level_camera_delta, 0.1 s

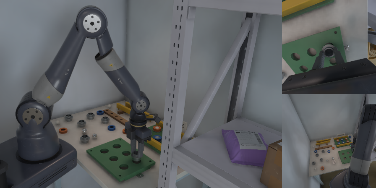R 13 618 946, 0 100 0, 65 0 -76, 31. Base. Camera 1481, 2 36 93, 100 -5 0

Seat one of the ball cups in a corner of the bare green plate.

R500501500500500500469 B500500500
